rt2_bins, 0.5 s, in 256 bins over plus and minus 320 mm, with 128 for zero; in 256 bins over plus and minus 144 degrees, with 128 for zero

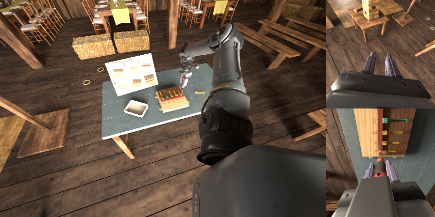R 140 -818 198, 1 1 -100, 61 -79 0, 32. L 336 725 170, 76 -21 -62, -27 -96 0, 30. Head -80 53. Camera 173 -73 820, 11 -59 -80, -98 -18 0

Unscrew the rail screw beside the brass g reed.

0 126 129 128 128 128 182 254 128 128 128 128 128 128 172 128 128
